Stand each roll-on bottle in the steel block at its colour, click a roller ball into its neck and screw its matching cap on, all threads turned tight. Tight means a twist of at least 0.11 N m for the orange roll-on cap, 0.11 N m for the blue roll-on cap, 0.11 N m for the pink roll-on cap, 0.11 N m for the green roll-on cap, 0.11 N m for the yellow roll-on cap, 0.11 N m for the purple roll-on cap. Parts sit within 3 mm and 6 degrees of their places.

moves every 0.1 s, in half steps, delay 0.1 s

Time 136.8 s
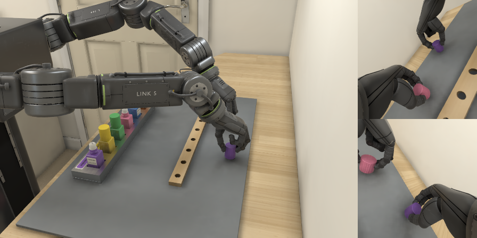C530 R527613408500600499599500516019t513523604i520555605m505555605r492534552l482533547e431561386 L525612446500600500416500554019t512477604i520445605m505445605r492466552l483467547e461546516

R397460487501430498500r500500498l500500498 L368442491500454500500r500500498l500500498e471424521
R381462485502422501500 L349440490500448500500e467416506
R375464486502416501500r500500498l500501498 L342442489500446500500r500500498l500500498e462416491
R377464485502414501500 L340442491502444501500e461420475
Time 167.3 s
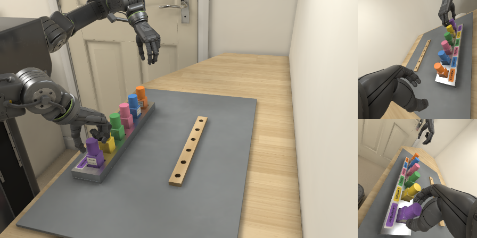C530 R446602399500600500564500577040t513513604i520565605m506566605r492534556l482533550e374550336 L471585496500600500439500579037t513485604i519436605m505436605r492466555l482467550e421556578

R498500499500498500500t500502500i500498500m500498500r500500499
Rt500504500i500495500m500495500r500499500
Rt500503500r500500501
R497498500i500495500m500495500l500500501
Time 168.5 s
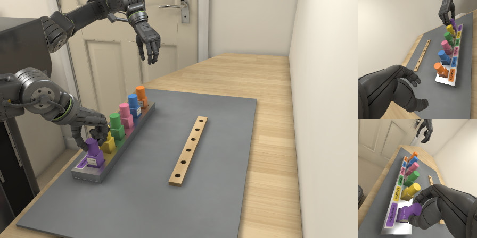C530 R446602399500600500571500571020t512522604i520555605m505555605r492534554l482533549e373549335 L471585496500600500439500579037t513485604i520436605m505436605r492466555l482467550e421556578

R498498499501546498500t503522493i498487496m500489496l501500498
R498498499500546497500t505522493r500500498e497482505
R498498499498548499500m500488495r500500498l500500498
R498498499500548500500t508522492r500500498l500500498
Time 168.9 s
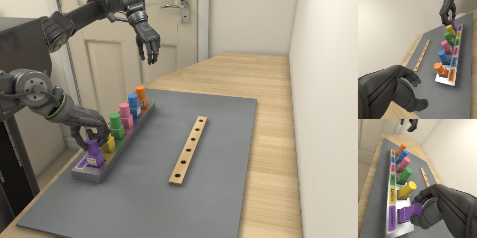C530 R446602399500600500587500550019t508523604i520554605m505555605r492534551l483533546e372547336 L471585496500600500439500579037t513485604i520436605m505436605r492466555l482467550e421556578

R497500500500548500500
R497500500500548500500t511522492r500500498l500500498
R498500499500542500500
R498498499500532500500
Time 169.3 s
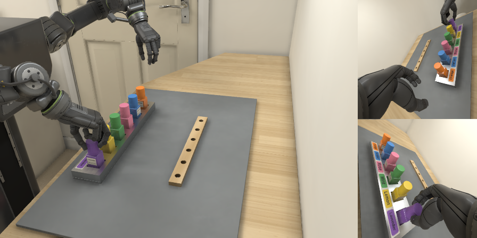C530 R446602399500600500597500525018t508523604i520553605m505555605r492533549l482533544e374545337 L471585496500600500439500579037t513485604i519436605m505436605r492466555l482467550e421556578

R498500499500494500500
Rt513522492m499487495r500501499l500501499
hold
hold
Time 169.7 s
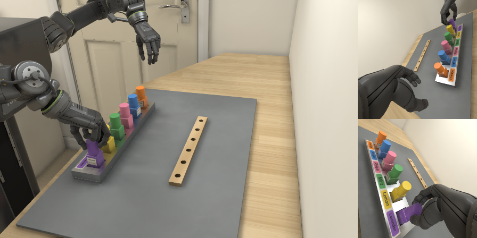C530 R446602399500600500596500528019t510523604i521553605m505555605r492534548l482534543e374546337 L471585496500600500439500579037t513485604i519436605m505436605r492466555l482467550e421556578

hold
R497498500500500500500t508516495i498491497m500492497r500501499l500501500
R498498499500498500500t502505499i499497499m500498499r500501500l500501500
R498498499500496500500t499500500i500501500m500501500r500499500l500499500
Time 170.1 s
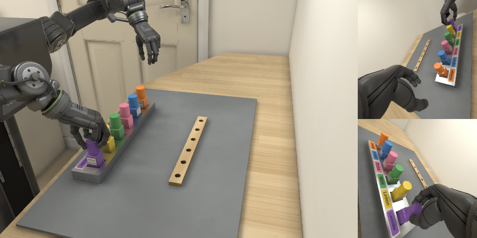C530 R446602399500600500596500529020t510522604i521554605m505555605r492535548l482535543e374546336 L471585496500600500439500579037t513485604i519436605m505436605r492466555l482467550e421556578

R498498499500494500500t500499500i500501500m500501500r500499500l500499500
R498490499t500498500i500502500m500502500
R497476498t501498500i500502500m500502500
R495454494t501494500i500507500m500506500r500500501l500500501
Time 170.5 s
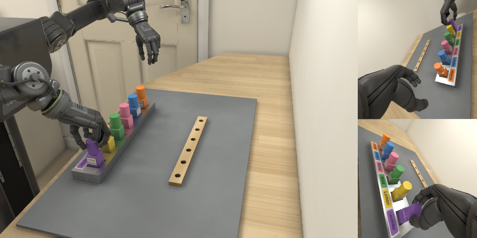C530 R446600399500600500595500531025t510520604i521557605m505558605r492534548l482534543e373546336 L471585496500600500439500579037t513485604i520436605m505436605r492466555l482467550e421556578

R490438483t502495500i499507500m500506500r500500503l500500503
R481434460500498500500r500499503
R473440435t502499500r500500505
R465450417l501498503
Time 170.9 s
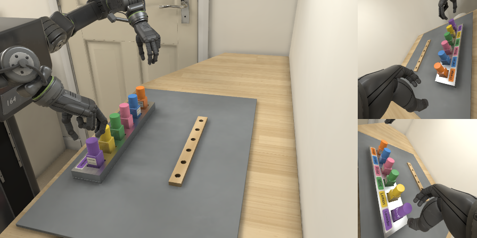C530 R444590393500600500595500532036t512515604i520564606m505563605r492533551l482534546e366547335 L471585496500600500439500579037t513485604i519436605m505436605r492466555l482467550e421556578

R462456408500498500500r499501504l501499504
R463466416r499500502
R470476431499498502500
R479492454499498502500
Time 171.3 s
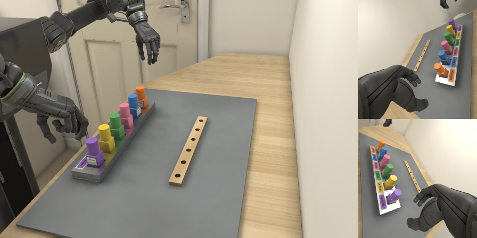C530 R438584379500600500595500533036t512515604i520564606m505564605r491534555l482532550e353555333 L471585496500600500439500579037t513485604i519436605m505436605r492466555l482467550e421556578

R489504473
R494508488
hold
hold
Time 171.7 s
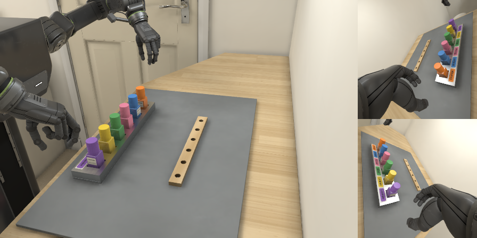C530 R437585376500600500594500533036t512515604i520564606m505564605r491534555l482532550e351557333 L471585496500600500439500579037t513485604i519436605m505436605r492466555l482467550e421556578

hold
hold
hold
hold
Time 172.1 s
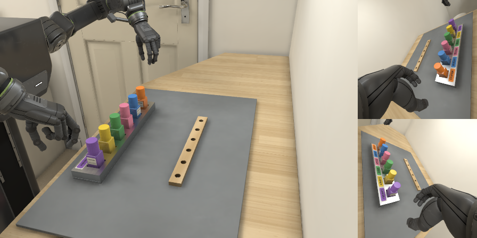C530 R437585376500600500594500533036t512515604i520564606m505564605r491534555l482532550e351557333 L471585496500600500439500579037t513485604i519436605m505436605r492466555l482467550e421556578

hold
hold
hold
hold
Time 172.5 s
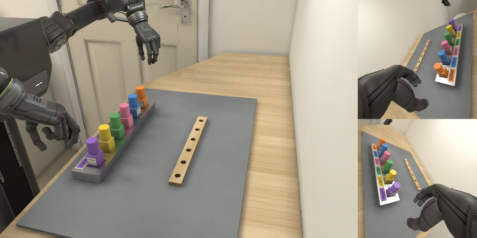C530 R437585376500600500594500533036t512515604i520564606m505564605r491534555l482532550e351557333 L471585496500600500439500579037t513485604i519436605m505436605r492466555l482467550e421556578

done
